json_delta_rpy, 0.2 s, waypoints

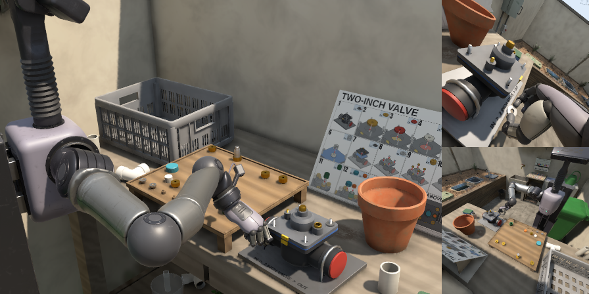R 388 -330 70, 24 5 -97, 19 -98 -1, 8, tips 15 25 90, 15 52 92, 5 37 56, -8 35 50. Base. Camera -179 -1133 768, 47 78 -42, 85 -53 -4

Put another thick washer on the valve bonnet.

{"arm": {"position": {"x": -11.3, "y": -2.5, "z": 49.0}, "rotation": {"roll": -0.1, "pitch": 0.1, "yaw": 0.0}, "grip": 0.00, "thumb": {"thumb_x": 0.0, "thumb_y": 4.0, "thumb_z": -2.0}, "index": {"index_x": 0.8, "index_y": -3.8, "index_z": -1.7}, "middle": {"middle_x": 0.0, "middle_y": -0.5, "middle_z": 0.0}, "ring": {"ring_x": 0.0, "ring_y": 0.0, "ring_z": -1.0}}, "base": {"forward": 0.0, "left": 0.2, "turn_left": 0.0}}
